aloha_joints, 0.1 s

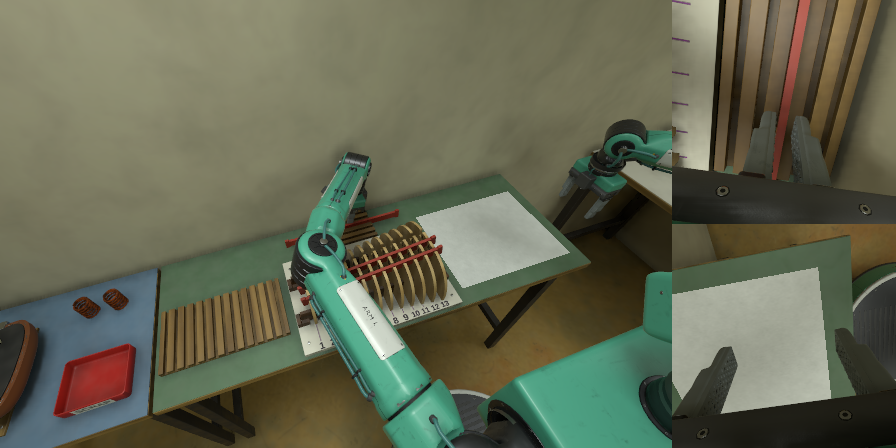R joints 132 71 -124 113 -76 91 -51, 493 -412 980, 0 0 -100, -100 1 0, 82. L joints 96 16 -107 54 98 -86 125, 769 171 865, -1 13 -99, 100 -2 -1, 14. Torso joints 531. Base. Camera 106 392 1646, 63 -17 -76, -31 -95 -5
[1.677, 0.283, -1.871, 0.938, 1.717, -1.497, 2.185, 0.13, 2.305, 1.241, -2.165, 1.971, -1.326, 1.587, -0.897, 0.75, 0.531, 0.000, 0.000, 0.000]

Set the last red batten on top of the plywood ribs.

[1.671, 0.284, -1.872, 0.940, 1.710, -1.488, 2.187, 0.13, 2.305, 1.241, -2.165, 1.971, -1.326, 1.587, -0.897, 0.75, 0.531, 0.000, 0.000, 0.000]
